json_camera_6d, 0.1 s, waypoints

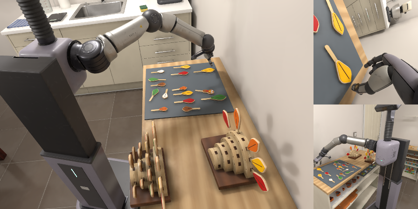R 299 -243 1184, 44 66 61, -4 -67 74, 33, tips 12 8 104, 12 71 106, 5 37 62, -9 34 56. Base. Camera 712, -11 -74 -67
{"arm": {"position": [0.299, -0.243, 1.184], "rotation": [-0.899, 0.349, 0.264, -0.040, -0.666, 0.745], "gripper": 0.033, "thumb": [0.012, 0.008, 0.104], "index": [0.012, 0.071, 0.106], "middle": [0.005, 0.037, 0.062], "ring": [-0.009, 0.034, 0.056]}, "base": [0.000, 0.000, 0.000]}

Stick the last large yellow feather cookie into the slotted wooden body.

{"arm": {"position": [0.303, -0.212, 1.205], "rotation": [-0.900, 0.348, 0.264, -0.039, -0.666, 0.745], "gripper": 0.034, "thumb": [0.012, 0.008, 0.105], "index": [0.013, 0.071, 0.106], "middle": [0.005, 0.037, 0.063], "ring": [-0.009, 0.034, 0.056]}, "base": [0.000, 0.000, 0.000]}
